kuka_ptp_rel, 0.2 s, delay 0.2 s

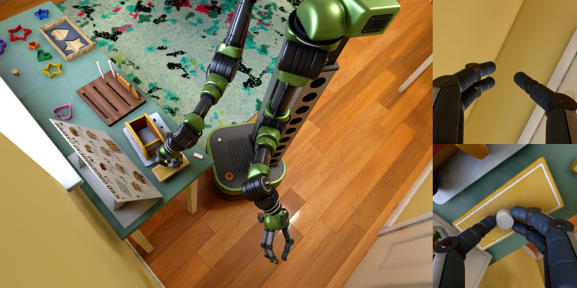R joints -53 32 61 145 72 63, 497 238 819, 0 0 -100, -100 8 0, 19, tips 0 -20 146, 12 16 147, -12 17 147. L joints 59 -9 121 -52 -83 -29, 207 696 969, 14 92 -36, -93 0 -36, 24, tips 0 21 145, 12 -20 147, -12 -20 147. Torso joints 616. Base. Camera 493 748 1927, -17 -45 -88, -97 22 7

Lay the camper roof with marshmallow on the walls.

R: PTP_REL {A1 0.01, A2 -0.01, A3 0.06, A4 0.01, A5 0.04, A6 -0.05}
R: GRIP(4.2)
L: GRIP(23.4)
